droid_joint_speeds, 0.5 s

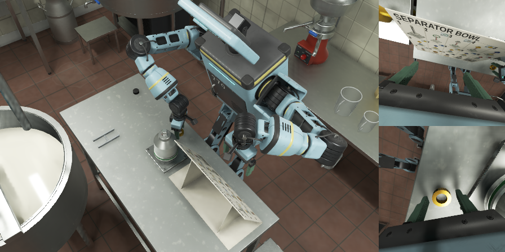R joints 121 15 -126 122 -97 55 -20, 328 -66 17, -1 0 -100, 82 57 0, 66. L joints 151 68 -105 113 114 -106 46, 380 360 333, 0 0 -100, 0 -100 0, 110. Torso joints 468. Base. Camera 933 771 1411, -38 -47 -79, -79 61 1

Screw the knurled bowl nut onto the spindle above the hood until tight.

[0.00, 0.00, 0.00, 0.00, -0.01, 0.00, 0.00, 0.72, 0.00, 0.00, 0.00, 0.00, 0.00, 0.00, 0.00, 0.00, 0.000, 0.000, 0.000, 0.000]
